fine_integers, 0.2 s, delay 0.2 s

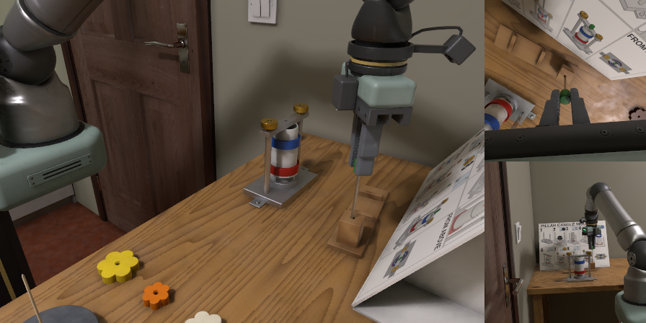R 175 -635 139, 2 -1 -100, -76 -65 -1, 14. Camera -245 -762 349, 70 55 -46, 61 -79 0
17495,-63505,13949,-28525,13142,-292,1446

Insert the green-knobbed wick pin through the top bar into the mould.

18368,-62322,20447,-28573,13152,38,742
